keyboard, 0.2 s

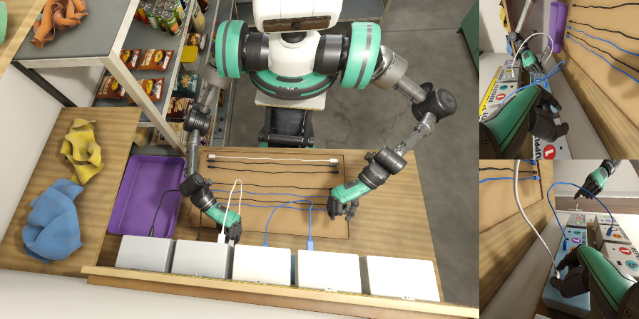R -144 826 93, -2 61 -79, 100 -6 -7, 2, tips 18 35 124, 16 60 126, 7 45 63, -10 43 56, -22 42 51. L 199 818 160, -7 70 -71, 100 0 -9, 16, tips 15 -25 124, 15 -68 125, 7 -43 74, -10 -40 66, -21 -39 60. Base. Camera 1034, -13 90 41, 99 14 0

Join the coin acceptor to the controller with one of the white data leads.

R> a2 r2 w1 x2
